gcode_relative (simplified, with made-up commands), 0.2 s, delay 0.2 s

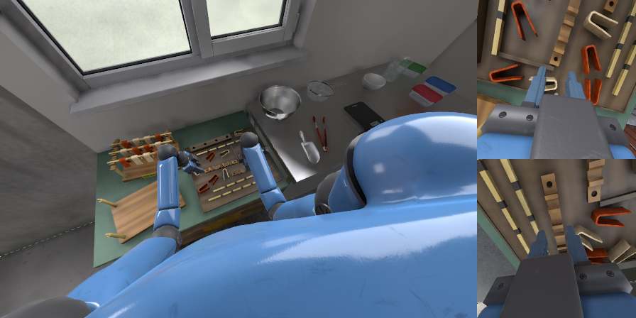R 445 -219 70, 0 0 -100, 100 -8 0, 34. L 524 18 82, 3 -40 -92, -99 -11 2, 34. Base. Camera 92 -26 827, 47 -19 -86, -38 -92 0

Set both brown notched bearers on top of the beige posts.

T2 G91 G1 X-1.4 Y-28.0 Z-3.2 A-0.8 B-0.4 C-3.5 S34.2
